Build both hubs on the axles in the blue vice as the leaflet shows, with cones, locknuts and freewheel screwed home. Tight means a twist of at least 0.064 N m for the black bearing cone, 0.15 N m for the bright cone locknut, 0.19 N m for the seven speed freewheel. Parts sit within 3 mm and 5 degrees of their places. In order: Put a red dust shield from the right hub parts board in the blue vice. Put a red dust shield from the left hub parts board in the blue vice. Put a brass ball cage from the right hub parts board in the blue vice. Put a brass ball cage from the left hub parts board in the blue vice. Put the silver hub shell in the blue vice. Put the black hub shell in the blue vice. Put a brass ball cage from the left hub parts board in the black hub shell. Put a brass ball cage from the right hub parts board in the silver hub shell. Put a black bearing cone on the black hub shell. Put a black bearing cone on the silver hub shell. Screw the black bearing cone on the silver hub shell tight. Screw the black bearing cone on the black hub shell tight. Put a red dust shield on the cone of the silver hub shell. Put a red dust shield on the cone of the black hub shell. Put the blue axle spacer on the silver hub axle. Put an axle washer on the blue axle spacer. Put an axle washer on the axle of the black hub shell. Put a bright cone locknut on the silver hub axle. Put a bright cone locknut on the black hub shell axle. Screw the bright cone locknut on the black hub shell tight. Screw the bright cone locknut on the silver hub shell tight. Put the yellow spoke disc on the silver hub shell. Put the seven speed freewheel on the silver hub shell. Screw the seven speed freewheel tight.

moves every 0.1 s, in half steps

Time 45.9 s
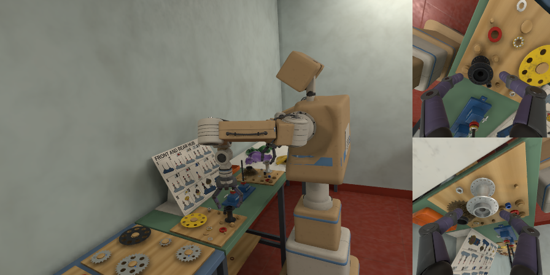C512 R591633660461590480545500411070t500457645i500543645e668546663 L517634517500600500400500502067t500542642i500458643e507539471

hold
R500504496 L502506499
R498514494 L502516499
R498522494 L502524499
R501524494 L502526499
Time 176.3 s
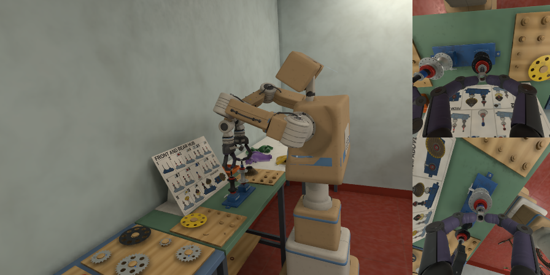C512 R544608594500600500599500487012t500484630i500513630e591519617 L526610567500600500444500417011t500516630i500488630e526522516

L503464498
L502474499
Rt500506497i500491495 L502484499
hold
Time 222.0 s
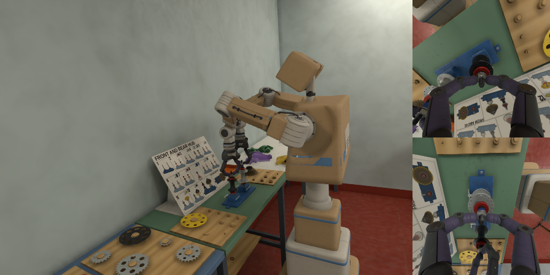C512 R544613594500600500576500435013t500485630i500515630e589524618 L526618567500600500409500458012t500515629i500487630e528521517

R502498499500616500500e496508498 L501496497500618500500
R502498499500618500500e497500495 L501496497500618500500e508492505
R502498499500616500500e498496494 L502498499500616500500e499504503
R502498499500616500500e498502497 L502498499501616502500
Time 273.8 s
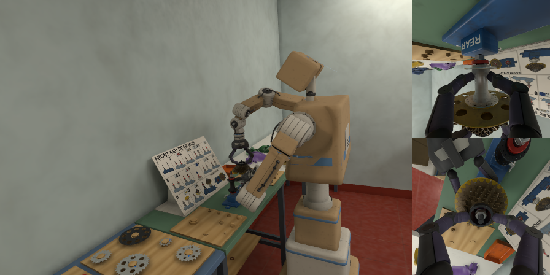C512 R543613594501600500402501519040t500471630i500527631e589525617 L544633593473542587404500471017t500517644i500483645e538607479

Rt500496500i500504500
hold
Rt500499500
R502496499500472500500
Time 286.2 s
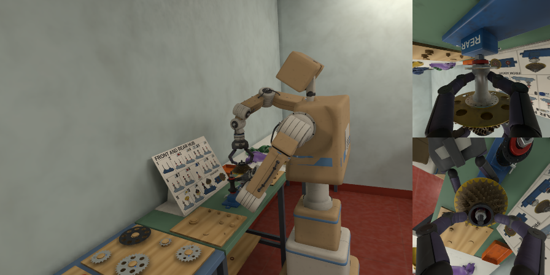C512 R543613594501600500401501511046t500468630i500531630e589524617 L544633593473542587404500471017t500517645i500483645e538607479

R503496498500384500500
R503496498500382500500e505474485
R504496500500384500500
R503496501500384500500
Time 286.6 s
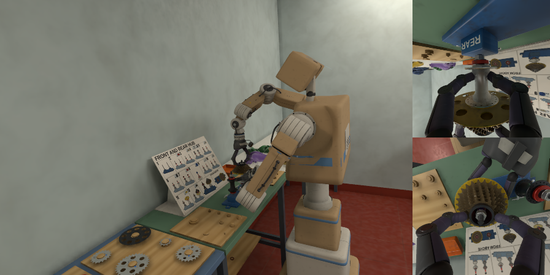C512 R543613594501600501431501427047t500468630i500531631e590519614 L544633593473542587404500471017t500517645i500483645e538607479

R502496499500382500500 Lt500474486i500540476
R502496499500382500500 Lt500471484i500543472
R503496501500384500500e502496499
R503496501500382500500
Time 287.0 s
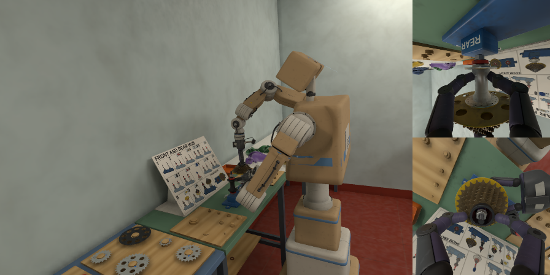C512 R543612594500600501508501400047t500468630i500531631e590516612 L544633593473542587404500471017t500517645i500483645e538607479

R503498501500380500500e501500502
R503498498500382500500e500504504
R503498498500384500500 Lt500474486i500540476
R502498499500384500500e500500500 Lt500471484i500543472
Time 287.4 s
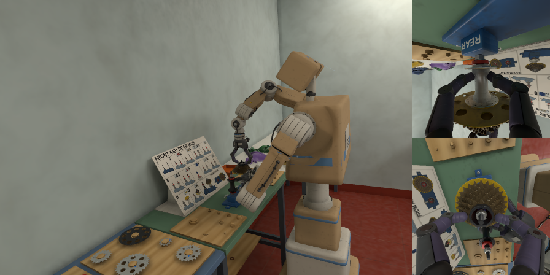C512 R543613594500600500580500439047t500468630i500531631e591516612 L544633593473542587404500471017t500517645i500483645e538607479

R502496499500382500500e498504501
R503498501500384500500e498508504
R503498501500384500500e498504501
R503498501500382500500e499502498
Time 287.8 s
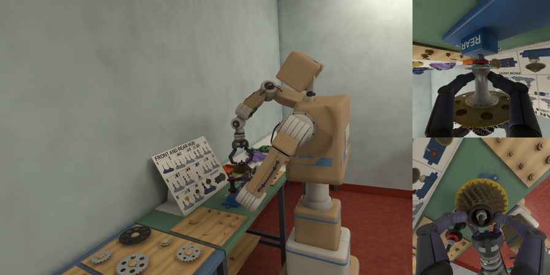C512 R543613594500600500598500519047t500468630i500531631e591516613 L544633593473542587404500471017t500517645i500483645e538607479

R502498499500382500500e499502498
R503498498500384500500e497506499 Lt500473486i500540476
R502498499500382500500e498504501 Lt500472485i500541474
R502498499500384500500e499502498 Lt500471484i500543472
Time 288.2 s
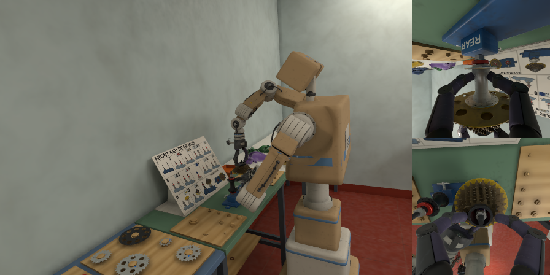C512 R543613594500600500552500585047t500468630i500531631e591516613 L544633593473542587404500471017t500517645i500483645e538607479

R502500499500382500500i500499500e498502497
R502500499500382500500t500504500i500495500e499504498 Lt500473486i500540476
R503498501498382501500 Lt500472485i500541474
R503498501498414501500i500495500 Lt500471484i500543472
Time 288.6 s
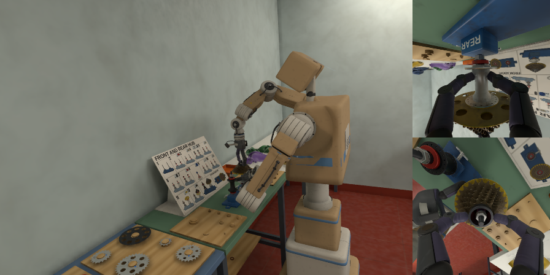C512 R543613594501600499471501596041t500470630i500528631e591516612 L544633593473542587404500471017t500517645i500483645e538607479

R503498501500458500500i500498500
R504498500500516500500t500507498i500491497
R502498499500572500500t500512495i500483492
R503498501500608500500t500516493i500478489
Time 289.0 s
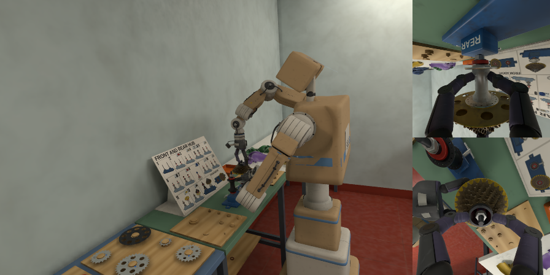C512 R543613594501600499474501597037t500472630i500526630e591516612 L544633593473542587404500471017t500517645i500483645e538607479

R502498499500618500500
R502498499500616500500t500516493i500478489
R503496501500618500500
R503496501502618499500
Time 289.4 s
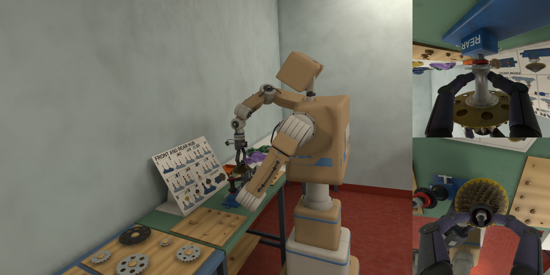C512 R543613594500600499555501584036t500473630i500526630e590521616 L544633593473542587404500471017t500517645i500483645e538607479

R503498501502616499500
R503498498500616500500e494520506
R504498500500618500500
R503498498500616500500e496506498
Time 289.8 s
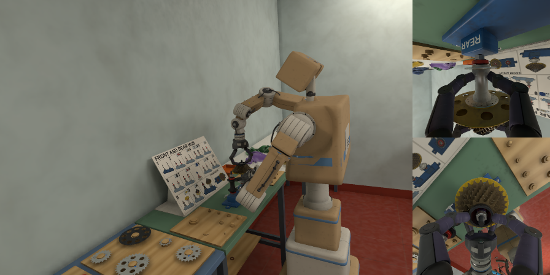C512 R543613594499600499599501516036t500473630i500526630e589525619 L544633593473542587404500471017t500517645i500483645e538607479

R503498501502618499500
R502498499502616499500e497500492
R502498499500618500500e500498496
R503498498500618500500e500498496
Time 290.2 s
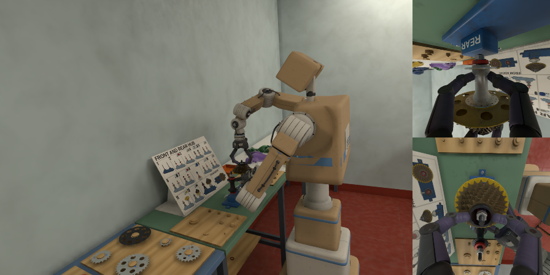C512 R543613594500600500577500437036t500473630i500526630e589525618 L544633593473542587404500471017t500517645i500483645e538607479

R503498501500616500500e499500498
R503498501500618500500e499502498
R503498501500618500500e499502498
R503498501500620500500e500498496
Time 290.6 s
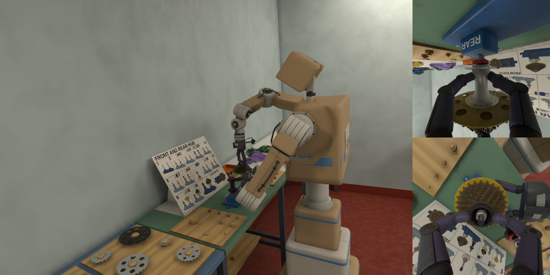C512 R543613594500600500505500400036t500473630i500526630e589525618 L544633593473542587404500471017t500517645i500483645e538607479

R503498501500618500500
R503498501500616500500e499502498
R503498501500618500500e499500498
R503498498500616500500e498500497
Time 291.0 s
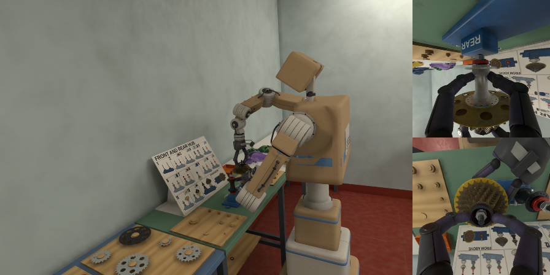C512 R543613594500600500430501429036t500473630i500526630e589525617 L544633593473542587404500471017t500517645i500483645e538607479

R503498498500618500500t500514493i500478490e499502498
R503498501500616500500t500507497i500489496
R503498501500618500500t500499500i500499500e498506501
R503498501500588500500t500498500i500502500
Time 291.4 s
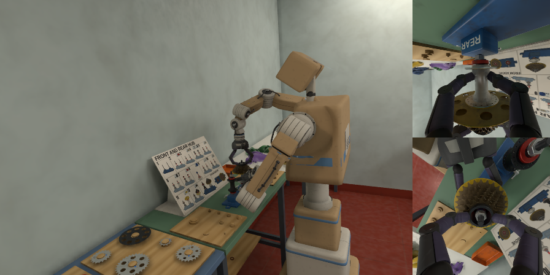C512 R543613594501600500400501505038t500472630i500527630e588526618 L544633593473542587404500471017t500517645i500483645e538607479

R503496498500544500500t500496500i500504500
Rt500496500
R502498499t500497500
Rt500499500i500502500
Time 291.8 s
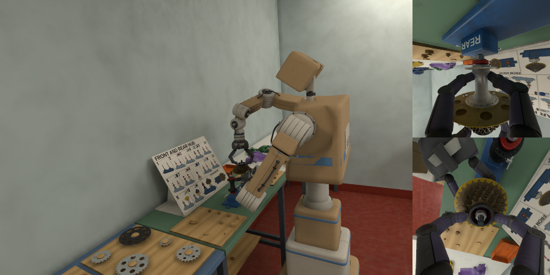C512 R543613594501600500403501525046t500468630i500530631e588526618 L544633593473542587404500471017t500517645i500483645e538607479

R502498499501470502500
R503496498501424502500
R503496498500392500500e503476486
R503496501500386500500
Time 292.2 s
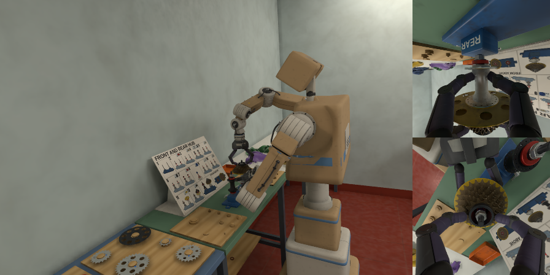C512 R543613594500600500402500481047t500467630i500531631e589524617 L544633593473542587404500471017t500517645i500483645e538607479

R503496501500382500500
R502496499500382500500
R502496499500382500500e504476481
R503496498500382500500
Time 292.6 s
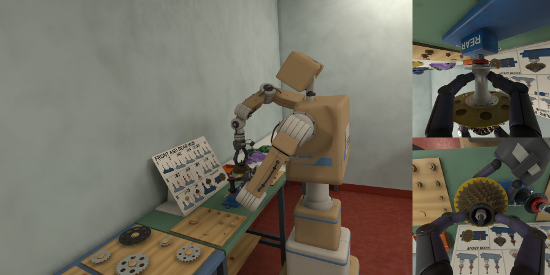C512 R543613594500600501448501414047t500467630i500531631e590519614 L544633593473542587404500471017t500517645i500483645e538607479

R504496500500382500500e502486489
R502496499500382500500e501496497
R503496501500382500500
R502498499500384500500e500500500
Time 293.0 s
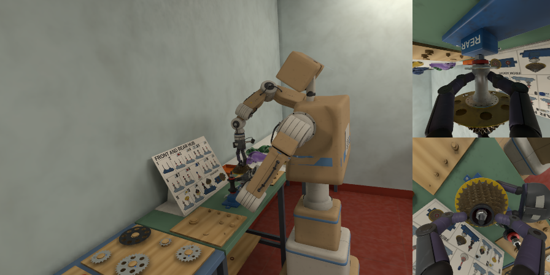C512 R543613594500600500519500402047t500467630i500531631e591516612 L544633593473542587404500471017t500517645i500483645e538607479

R502498499500382500500e499504503 Lt500474486i500540476
R503498501500384500500e499504503 Lt500471484i500543472
R503496501500382500500e500500500
R503496498500382500500e498504501
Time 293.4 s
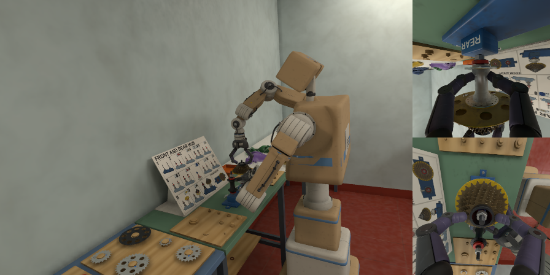C512 R543613594500600500591500458047t500467630i500531631e591516613 L544633593473542587404500471017t500517645i500483645e538607479

R502498499500384500500e498504501
R502498499501380502500e499502498
R502498499501380502500e499502498
R503498498500382500500e498504501
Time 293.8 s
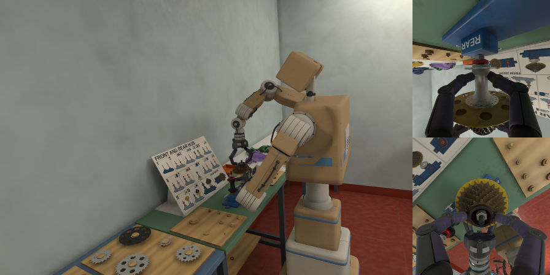C512 R543613594500600500592500539047t500467630i500531631e591516613 L544633593473542587404500471017t500517645i500483645e538607479

R503498501500382500500e497504499
R503500501500382500500e499502498
R502500499500382500500e498504497 Lt500474486i500540476
R502498499500382500500i500499500e497506499 Lt500472485i500541474
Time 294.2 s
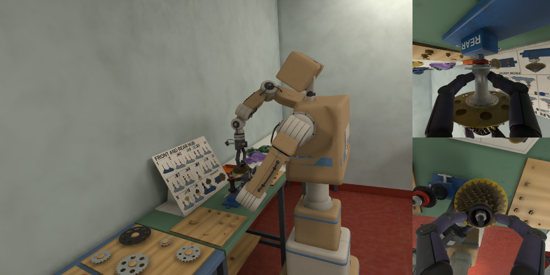C512 R543613594500600500533500594047t500467630i500531631e591516612 L544633593473542587404500471017t500517645i500483645e538607479

R502498499500382500500t500504500i500495500e497504499 Lt500471484i500543472
R502498499500382500500
R502498499500412500500i500495500e500496493
R503498501500458500500t500504500i500495500 Lt500474486i500540476
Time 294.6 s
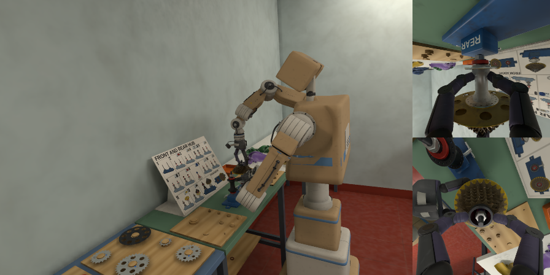C512 R543613594501600500458500591041t500470630i500527631e590515611 L544633593473542587404500471017t500517645i500483645e538607479

Rt500505498i500495498 Lt500478490i500534482
Rt500510496i500487494 Lt500475488i500538478
Rt500515493i500479489 Lt500471484i500543472
R502498499500526500500i500478489
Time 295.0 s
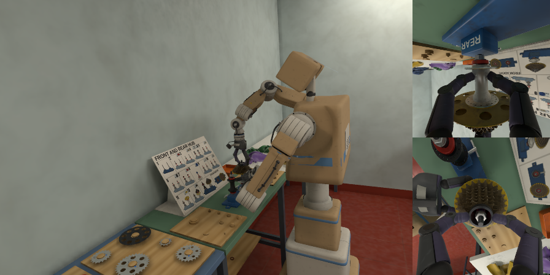C512 R543613594501600500453501588037t500472630i500526630e590516611 L544633593473542587404500471017t500517645i500483645e538607479

R503498501500564500500t500515494
R503496501501592502500i500478490
R503498501501602502500
R503498501500604500500
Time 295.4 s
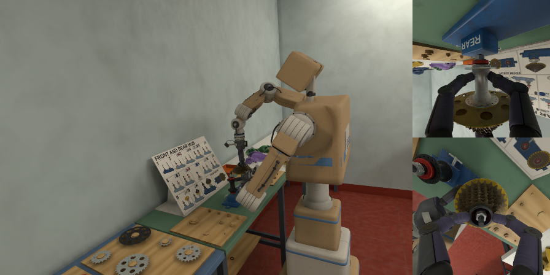C512 R543613594500600500507500600037t500472630i500526630e590519614 L544633593473542587404500471017t500517645i500483645e538607479

R503498501500604500500
R502498499500602500500
R503498498500604500500
R503498498500602500500
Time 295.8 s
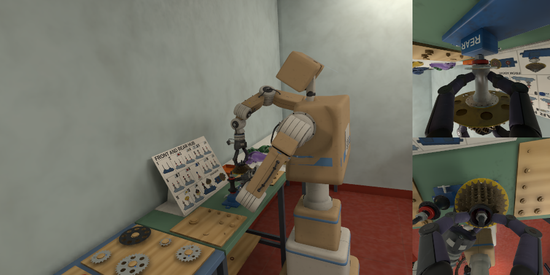C512 R543613594500600499572501569037t500472630i500526630e589523618 L544633593473542587404500471017t500517645i500483645e538607479

R503498501502604499500
R503498501502604499500e496510498
R502498499500602500500
R503498498500592500500e500496496
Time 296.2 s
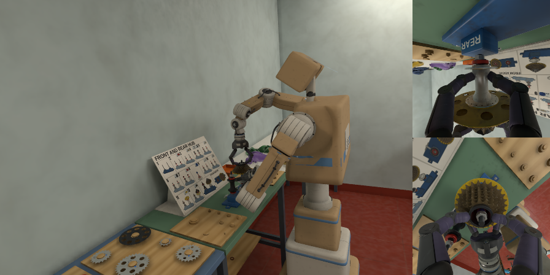C512 R543613594499600500600501502037t500472630i500526630e589526619 L544633593473542587404500471017t500517645i500483645e538607479

R503498501500572500500
R503498501500562500500
R502498499500490500500 L502498499500500500500
hold
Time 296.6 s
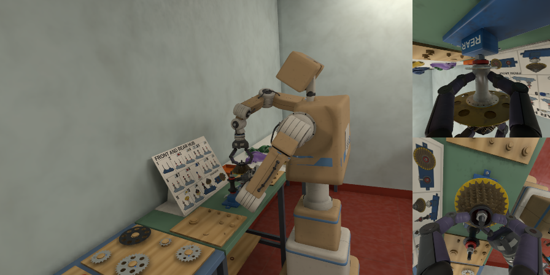C512 R543613594499600500596501471037t500473630i500526630e589526619 L544633593474542587404500472017t500517645i500483645e538607479

hold
hold
hold
R504498500500514500500
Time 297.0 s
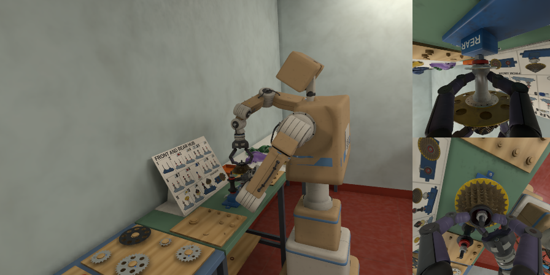C512 R543613594499600500598501480037t500473630i500526630e589525618 L544633593474542587404500471017t500517644i500483646e538607479

R504498500500528500500
R502498499500534500500e498502497
R502498499500532500500
R502496499500522500500e498496494
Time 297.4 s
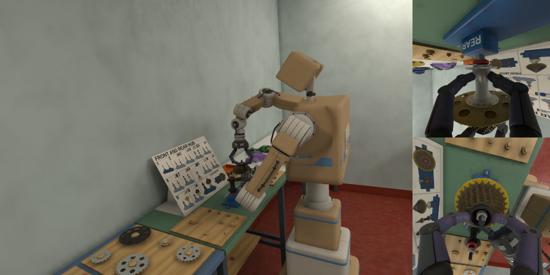C512 R543613594499600500592501460036t500473630i500526630e589525618 L544633593474542587404500472017t500518645i500483645e538607478

hold
R503498501
Lt500472485i500540475
Lt500477489i500533482
Lt500474487i500537479
R503498501500504500500 Lt500470483i500543472
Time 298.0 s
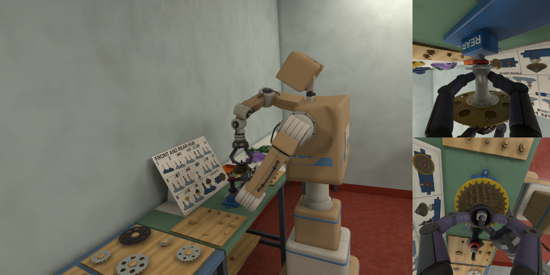C512 R543613594499600500590501457036t500473630i500526630e589525618 L544633593475542587404500472018t500518645i500483645e538607478

R503498501500512500500
R502498499500522500500
R502498499500528500500 Li500542473
R502498499500530500500
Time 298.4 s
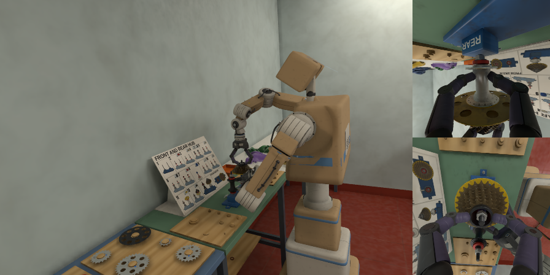C512 R543613594499600500585501447036t500473630i500526630e589526618 L544633593475542587404500472018t500518645i500484645e538607478

R503498501500520500500
hold
hold
Rt500511495i500483493 Lt500476489i500534482
Rt500504498i500494498 Lt500492497i500513496
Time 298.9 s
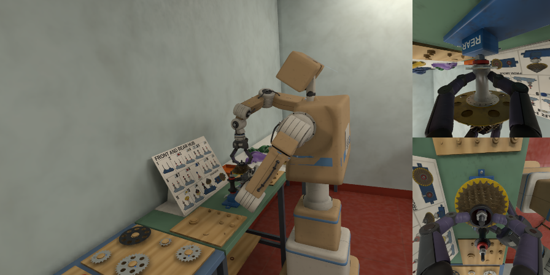C512 R543613594499600500580501441036t500473630i500526630e589526619 L544633593475542587404500473018t500518645i500483645e537607478

Rt500499500i500501500 Lt500501500i500499500
Rt500497500i500503500 Lt500503500i500497500
Rt500495501i500504500 Lt500505500i500495500
L503498501t500517500i500482501
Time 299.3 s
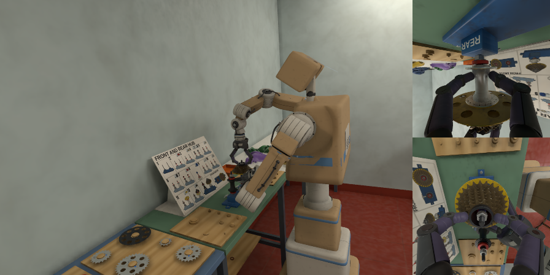C512 R543613594499600500580501440045t500469631i500530630e589526619 L544633593474542587404500471028t500524646i500479646e538607478

Rt500498500 Li500480500
R503496498 Lt500509500i500486500
Li500496500
hold
R503496501
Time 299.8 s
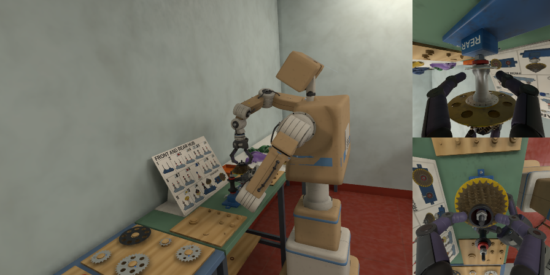C512 R543613594499600500580501440047t500468630i500531630e589526619 L544633593474542587404500471056t500536646i500463646e538607479

R503486501e501490494
R503472501e505478492
R506452501e512460493
R513438509e519454500 L503496498
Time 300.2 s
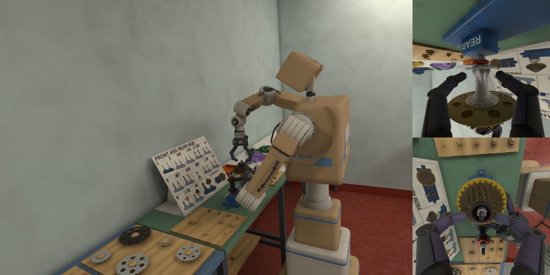C512 R543608594499600500580501439047t500468630i500531630e590521618 L544633593474542587404500471055t500536646i500464646e538607479

R532438532e535452525 L510496489497504499500
R552446557e553452550 L514494477494508499500
R565452570e563454559 L523488464487512499500
R568458571e566464560 L531484452481516496500
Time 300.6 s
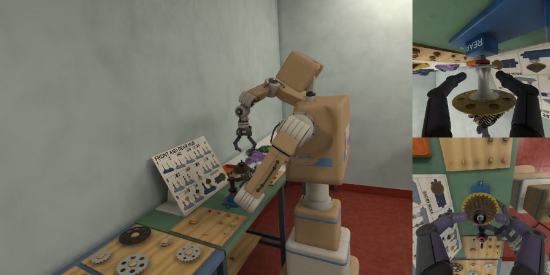C512 R552597604498600500580502440047t500468630i500531630e601511627 L546632588479546586403500476055t500536646i500464646e535606475

R558466558 L535478450478516495500
R546472547 L535474450475516494500e446450501
R534478535 L529466456475514494500e433430535
R524486523 L513460464477512498500e428408566
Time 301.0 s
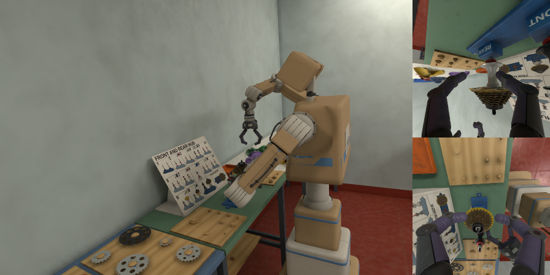C512 R561592614498600500580501439047t500468630i500531630e611507635 L553628580488558581401500485055t500536646i500464646e526597474

R516492514 L502456470478512499500e434396587
R513494509 L498454475477512501500e447390592
R509494506 L496438472471514499500e449352591
L493420467466516498500e452310570
